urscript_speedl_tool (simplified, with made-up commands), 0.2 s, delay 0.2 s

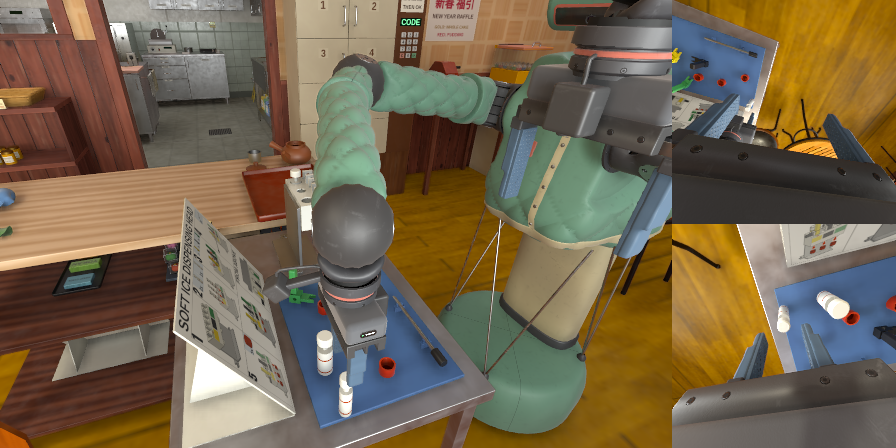R 19 393 316, 0 100 0, -33 0 94, 45. L 215 152 293, 0 100 0, 43 0 -91, 110. Base. Camera 519, 1 50 87, 100 -1 0

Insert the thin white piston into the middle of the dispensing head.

right: speedl(in_tool([0.002, 0.001, 0.078, 0.00, 0.00, 0.00]), a=5)
right: rq_move(151)
left: speedl(in_tool([0.000, 0.000, 0.000, 0.00, 0.00, 0.00]), a=5)
left: rq_move(0)
set_base([0.000, 0.000, 0.00])
